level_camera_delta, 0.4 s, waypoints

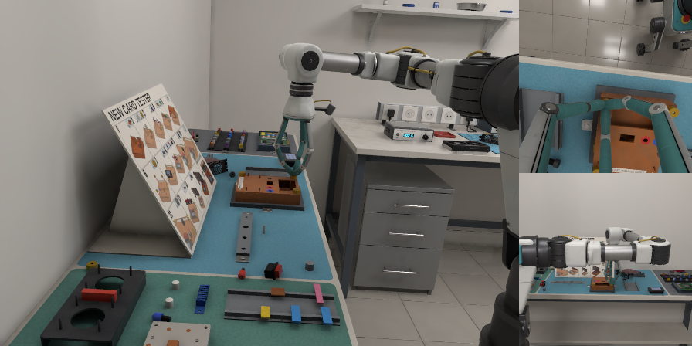R 113 341 1086, 0 100 0, -40 0 -91, 0, tips 0 -7 198, 5 2 197, -5 3 197. Base. Camera 398, 2 31 95, 100 -6 0

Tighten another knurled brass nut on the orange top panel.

R500503499500563500500t500505498i494498498m504498498 B500500500
